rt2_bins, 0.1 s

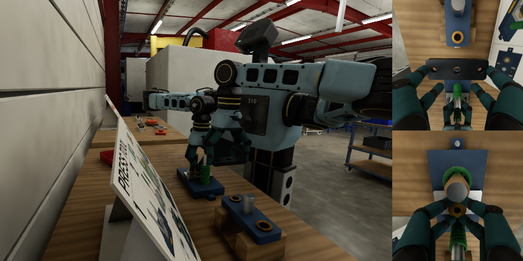R 297 -44 951, 0 0 -100, -95 31 0, 4, tips 19 -10 129, 19 10 130, -19 9 129, -19 -10 129. L 351 122 1044, 0 0 -100, 95 -32 0, 92, tips 19 53 131, 19 -55 131, -19 -33 132, -19 33 132. Base. Camera 758 480 1220, -63 -75 -19, -77 63 5

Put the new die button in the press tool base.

0 128 128 126 128 128 127 255 128 128 128 128 128 128 128 128 128 128 128 128 128 128 128 128 128 128 77 128 128 128 128 128 128 128 128 128 128 128 128 128 128 128
